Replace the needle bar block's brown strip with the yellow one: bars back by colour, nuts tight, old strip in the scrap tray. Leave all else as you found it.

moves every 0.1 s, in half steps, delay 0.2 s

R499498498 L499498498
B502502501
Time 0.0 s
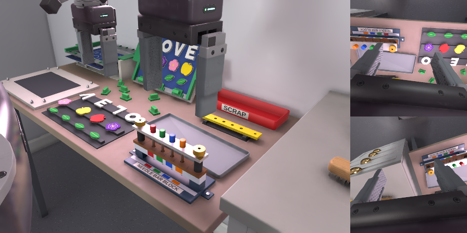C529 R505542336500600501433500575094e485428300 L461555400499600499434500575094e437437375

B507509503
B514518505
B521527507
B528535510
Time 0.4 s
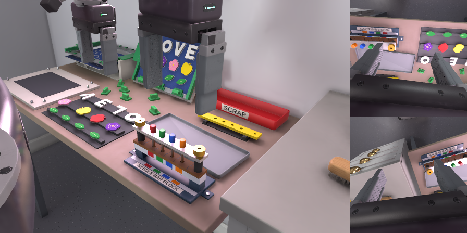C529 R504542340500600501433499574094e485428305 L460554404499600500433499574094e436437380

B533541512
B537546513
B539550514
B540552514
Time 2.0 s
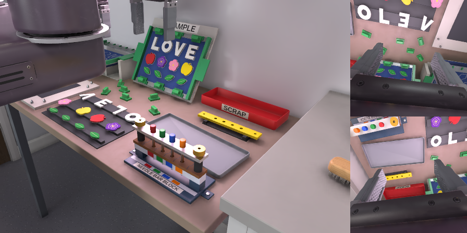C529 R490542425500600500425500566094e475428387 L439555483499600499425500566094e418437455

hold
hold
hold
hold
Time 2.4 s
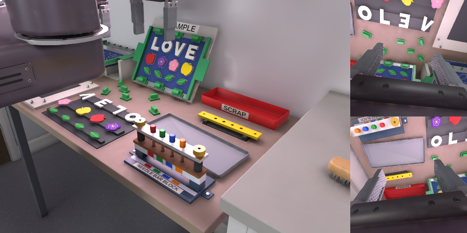C529 R490542425500600500425500566094e475428387 L439555483499600499425500566094e418437455

hold
hold
R509504482504508499500 L505502490501504497490
R523512462509518495500 L512506481503508497466
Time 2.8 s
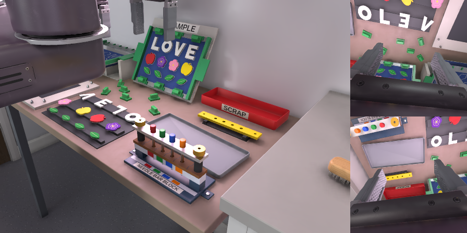C529 R490542425500600500425500566094e475428387 L439555483499600499425500566094e418437455

R541522435516532490500 L521508463506512494500
R556528411523544486500 L530510452510516492477
R563530402524548483500e515508446 L537514443509520490500e512500485
R563530402521548482500 L540516438509522489500
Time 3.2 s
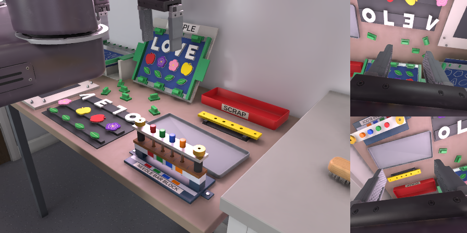C529 R499547413507599511441496581094e478427380 L443557477503600504431500572036e420437451

R553526416518542483500 L534516446509520490497
R540516438511532488500 L525510462506514492500
R531508455505524490500 L517508471502510493500
R524508464503520490500 L515506476502508495500
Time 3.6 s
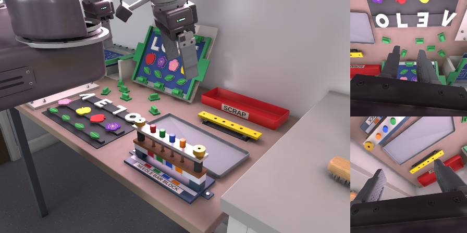C529 R510552396522596520467488594094e481431372 L450560466511599509442499581034e425438446

R522508465504520492500 L516504478502508495500
R522510465504520492500 L517504475502508495500
R521510463504520492500 L517504475502510495500
R521508463506522494492 L518504473502510495500
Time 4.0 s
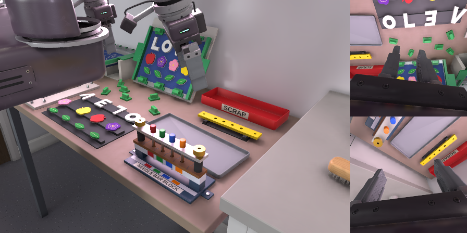C529 R515555389530594519480487597094e485433370 L454562461515598510447500585034e427439443

R524510458513548500500 L532510451503518490500
R527514450522580507493 L548518424506526485500
R529516448528596514500 L556522411506530481500
R528514452528598514493 L557522408504532480500
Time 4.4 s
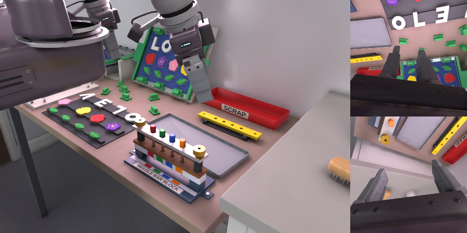C529 R519557381535592517508479598079e488435368 L459565453521597511456499590034e426442438

R522512461525588512500 L553520416502530482500
R519510468522576509500 L543518428501524485500
R515510469520570508493 L539516436499522484500
R517510464522580507500 L544518426499526484500
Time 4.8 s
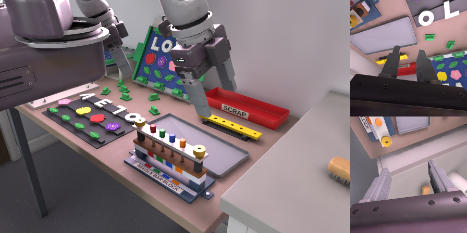C529 R525560371535593512568466565072e495438363 L471570435535593509476500597034e430449428

R522512459526592508493 L551522415500532481500
R524512454528598507500 L551524408500542483500
R524512454527602505493 L546526406500554487500
R522514454527602504500 L538526413499564492500
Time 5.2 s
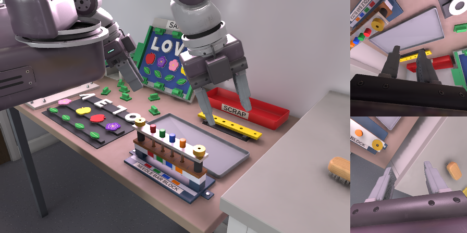C529 R530563363535593507593465505058e501440359 L481575419547588501497501600034e435455420

R523514456526600502494 L525524426499568496500
R522512459526598502500 L515522440497564497500
R520510461525590500497 L511516452497556497500
R515508469518570498500 L509510465496542495500
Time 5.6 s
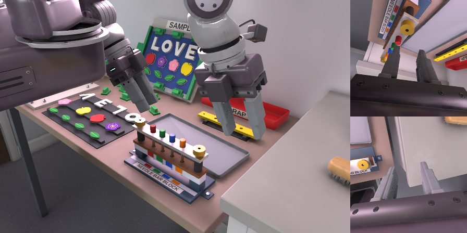C529 R535566353534594500570475433045e506443354 L488580401546586479542500591034e443463415

R509504478512548498500 L505508477497526497500
R503500490506526498500 L501504489497514499500
R499498498
hold
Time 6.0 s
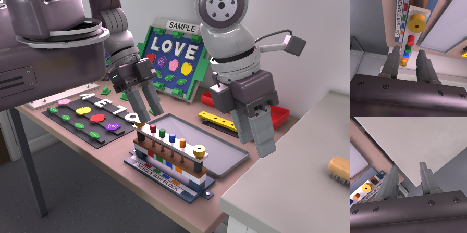C529 R539568347534594497531485406042e509445350 L490583395540585466565500576034e449467416

hold
R497498499500500500500
hold
L496498499
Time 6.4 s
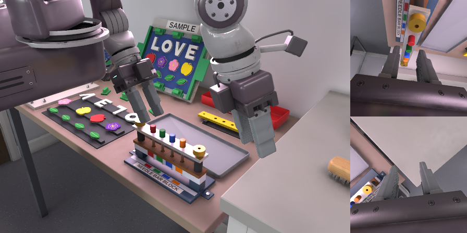C529 R539568347534594496530485406042e509445350 L490583395540585465566500576034e449467416

hold
hold
hold
L499512503499500498497
L499528504
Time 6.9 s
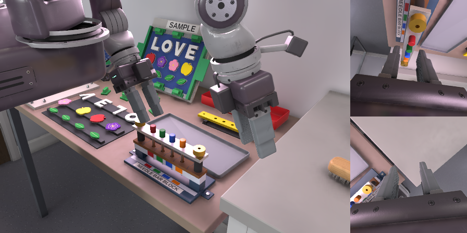C529 R539568347534594496529485406042e509445350 L490583394540585465565500576034e449467416

L498534507501500497497
L498530507
L497518503500500500500
hold
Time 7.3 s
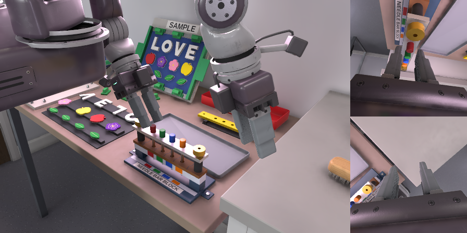C529 R539568347534594496529485406042e509445350 L490588395541584465566500575028e451471417

hold
L498498501
L498500501500500500481
hold
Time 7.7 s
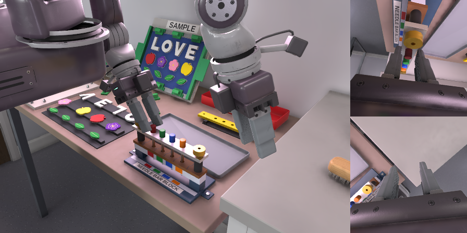C529 R539568347534594496529485406042e509445350 L490590396541584465566500575028e451474417

L498498501
hold
hold
L498496501500500500495
L498490501500500500504
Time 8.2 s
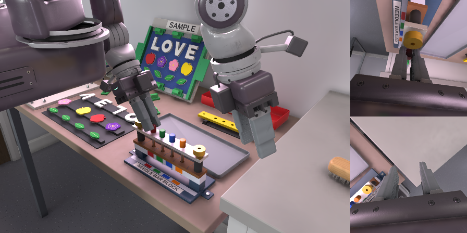C529 R539568347534594496529485406042e509445350 L490590396540584465566500575013e451474417

L498476501
L497458499
L497438499
L498422501
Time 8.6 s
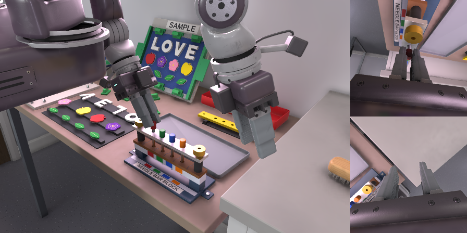C529 R539568347534594496529485406042e509445350 L490585396540584465566500576013e450469417

L498416501
L498418501501506497500
L503434509511532483500
L507452519523560469500
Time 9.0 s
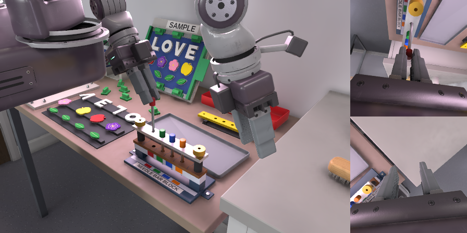C529 R539568347534594496529485406042e509445350 L490570396541584465566499575013e445458417

L509478526532578459500
L510498528537582453500
L512506530537582449500
L512508530539582446500
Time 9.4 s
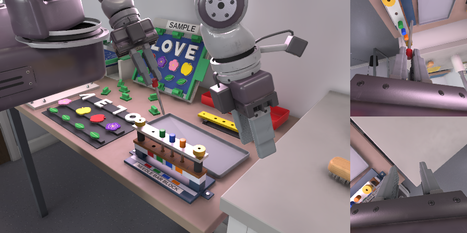C529 R539568347534594496529485406042e509445350 L492563401544580460589465528013e439453422

L510516528541582446500
L510522528542580445500
L510534528542578445500
L510550530544576443500
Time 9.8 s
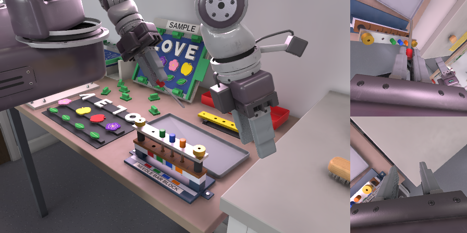C529 R539568347534594496529485406042e509445350 L495566406548575454570436469013e438458427

L510568530545574440500
L510582530544572438500
L509590531548570437500
L509590531548568437500
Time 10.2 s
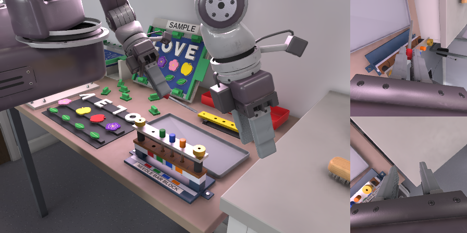C529 R539568347534594496529485406042e509445350 L498578412551569449509437423013e440473433

L510588530548564437500
L507588527546560438500
L505582521536544452500
L503574514523526469500
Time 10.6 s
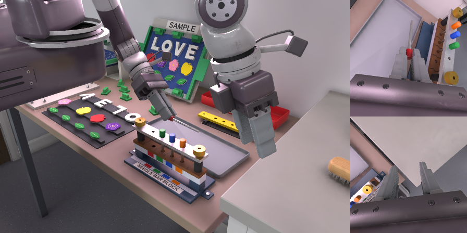C529 R539568347534594496529485406042e509445350 L500598418554563444445476420013e441496439

L500554506512512485500
L498534501
L498516501
hold
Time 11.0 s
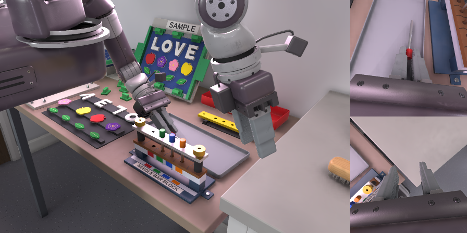C529 R539568347534594496529485406042e509445350 L501612421556560442428500430013e440515442

hold
L497498499
L497498499500500500515
hold
hold
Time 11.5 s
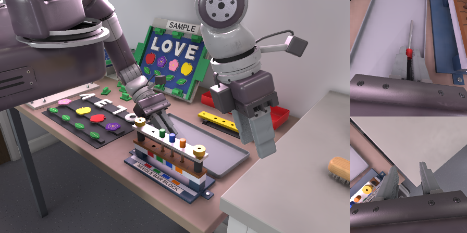C529 R539568347534594496529485406042e509445350 L501613421556560443428500430013e440517442

hold
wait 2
L498484501
L497468499499498503500
L497440492488486515500
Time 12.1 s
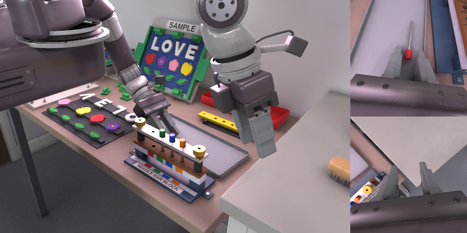C529 R539568347534594496529485406042e509445350 L501613421556560443428500430028e440517442

L496420482476470529500
L495418474465454546500
L493426467456442557500
L492432465452434563500
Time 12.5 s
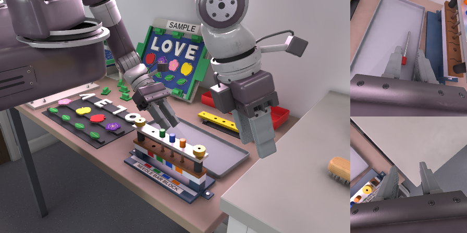C529 R539568347534594496529485406042e509445350 L501599419555562445442481421028e440499439

L492434465452432563500
L494436464451428561500
R496498501 L492440465453426561500
L492454465454426558500
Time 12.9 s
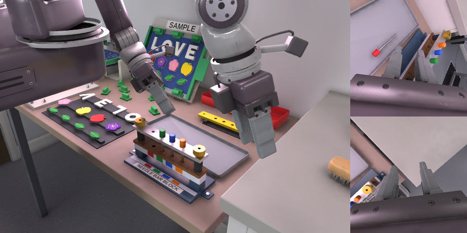C529 R539568347534594496529485406042e509445350 L500585412552569449503439420028e442480433

L492468465456426557500
L492484465458424555500
L492494465458422555503
L492500465459420552500
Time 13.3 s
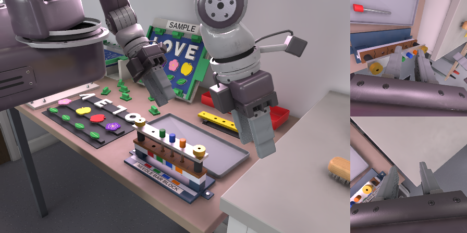C529 R539568347534594496529485406042e509445350 L498577405549574454560433456028e443470428

L493504467462420549500
L491510467462418549500
L493514467463418547500
L492530471469426540500
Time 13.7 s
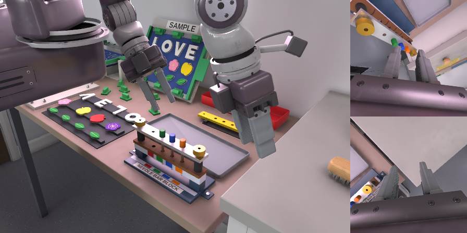C529 R539568347534594496529485406042e509445350 L497577397545580460589460521031e447466421

L492544477475440532500
L495544487485464518500
L497536497
L498526501
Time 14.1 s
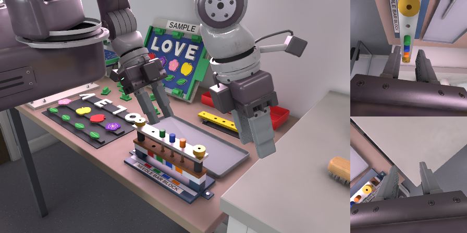C529 R539568347534594496529485406042e509445350 L496583391541584465570496572031e452469414

L496518501500500500500
L498508501
L498502501
hold
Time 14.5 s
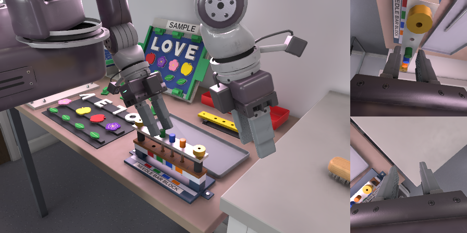C529 R539568347534594496529485406042e509445350 L496590391540585465566500575031e454474413

hold
R498498501 L498498501500500500478
hold
hold
hold
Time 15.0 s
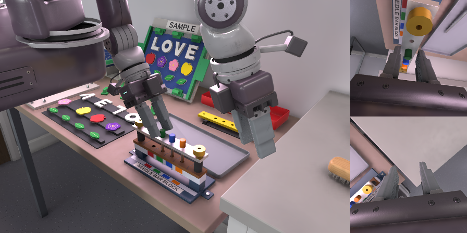C529 R539568347534594496529485406042e509445350 L496590391540585465566500575016e454475413

hold
L497496499499500498495
L497490499499500498504
L498476501
L498458501
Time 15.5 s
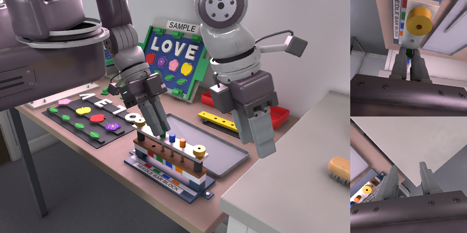C529 R539568347534594496529485406042e509445350 L496590391541584465566500576013e454475413

L498438501
L497422499
L497414499
L496418501502506499500
